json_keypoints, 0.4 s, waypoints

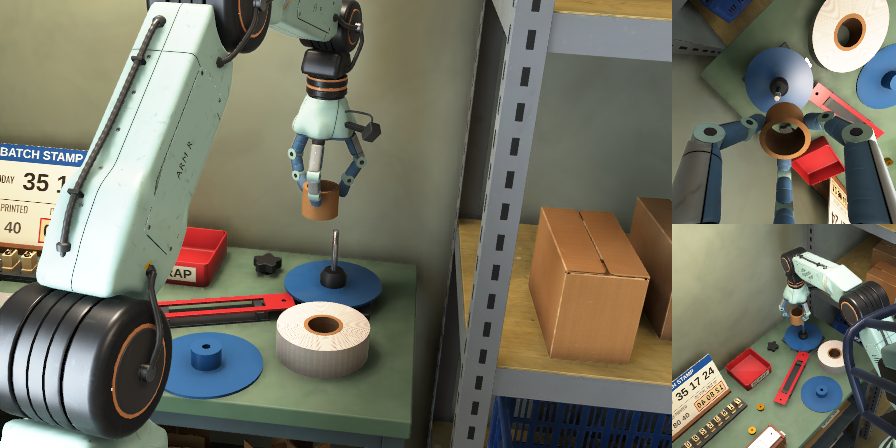R 528 -237 182, 0 0 -100, -24 97 0, 49, tips 0 -31 146, 29 17 146, -28 17 146. Base. Camera -643 -159 659, 91 -8 -41, -6 -100 5
{"arm": {"points": [528.1, -237.0, 301.5, 536.2, -270.7, 181.6, 519.4, -203.7, 181.5], "thumb": [0.0, -31.4, 146.2], "index": [28.9, 16.6, 146.1], "middle": [-28.3, 16.7, 146.0]}, "base": [0.0, 0.0, 0.000]}

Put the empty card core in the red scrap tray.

{"arm": {"points": [587.3, -87.5, 267.6, 590.3, -114.7, 147.6, 582.1, -60.8, 147.6], "thumb": [0.0, -18.7, 141.9], "index": [12.9, 7.5, 139.8], "middle": [-12.6, 7.4, 139.8]}, "base": [-0.1, 0.0, 0.000]}
